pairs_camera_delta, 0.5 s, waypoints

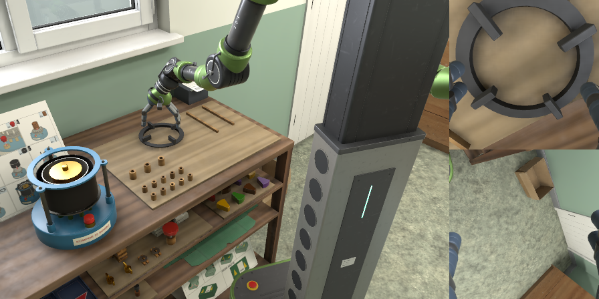R 452 -139 1429, -23 39 89, -30 -90 32, 126, tips 0 -75 146, 12 74 147, -12 74 147. L -248 -102 1607, -4 82 57, -100 -1 -6, 117, tips 0 67 146, 12 -66 147, -12 -66 147. Base. Camera 909, 3 -82 -57

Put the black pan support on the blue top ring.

R: position x=+0 y=+0 z=+0 rotation rx=+0.1 ry=+0.0 rz=+0.0 index index_x=+0 index_y=+0 index_z=+0 middle middle_x=+0 middle_y=+0 middle_z=+0 | L: position x=-1 y=+16 z=+10 grip=-11 thumb thumb_x=+0 thumb_y=-6 thumb_z=+0 index index_x=+0 index_y=+6 index_z=+0 middle middle_x=+0 middle_y=+7 middle_z=+0
